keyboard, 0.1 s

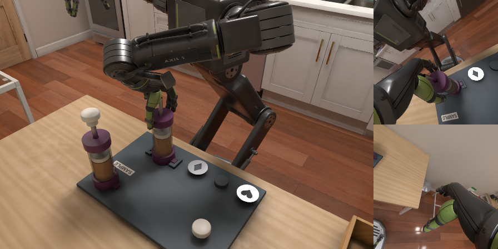R -320 292 1008, 1 100 0, -80 1 -60, 96, tips 15 -12 123, 21 106 124, 4 106 125, -13 107 122, -28 104 102. L -68 448 624, -1 100 0, -51 0 -86, 76, tips 15 -1 124, 24 -92 125, 6 -92 125, -10 -40 65, -22 -39 59. Base. Camera 615, 0 61 79, 100 0 0

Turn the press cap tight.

L> d1 q11
